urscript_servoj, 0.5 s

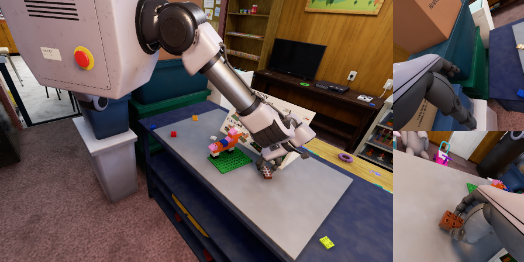R joints 3 46 63 78 -98 -127, 284 -545 44, 0 0 -100, -27 96 0, 25, tips 14 24 124, 22 64 126, 5 65 125, -11 40 58, -27 38 54. L joints 20 2 131 2 -114 1, 470 275 352, 0 0 -100, -100 0 0, 96, tips 15 12 123, 26 -105 124, 5 -106 125, -16 -106 122, -40 -102 103. Torso joints 700. Base. Camera -426 -396 642, 82 22 -53, 29 -96 5
servoj([0.0581, 0.8098, 1.1066, 1.3595, -1.7031, -2.2248]) # right
rq_move(188) # right
set_thumb([0.014, 0.024, 0.124]) # right
set_index([0.022, 0.064, 0.126]) # right
set_middle([0.005, 0.065, 0.125]) # right
set_ring([-0.011, 0.040, 0.058]) # right
set_little([-0.027, 0.038, 0.054]) # right
servoj([0.3570, 0.0266, 2.2801, 0.0283, -1.9910, 0.0193]) # left
rq_move(0) # left
set_thumb([0.015, 0.012, 0.123]) # left
set_index([0.026, -0.105, 0.124]) # left
set_middle([0.005, -0.106, 0.125]) # left
set_ring([-0.016, -0.106, 0.122]) # left
set_little([-0.040, -0.102, 0.103]) # left
set_torso([0.700])
set_base([0.000, 0.000, 0.0000])

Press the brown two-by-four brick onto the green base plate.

servoj([-0.0895, 0.8738, 1.3112, 1.5512, -1.4414, -1.8277]) # right
rq_move(226) # right
set_thumb([0.020, 0.060, 0.110]) # right
set_index([0.020, 0.044, 0.118]) # right
set_middle([0.005, 0.048, 0.118]) # right
set_ring([-0.011, 0.041, 0.057]) # right
set_little([-0.027, 0.040, 0.051]) # right
set_base([0.000, 0.000, 0.0001])
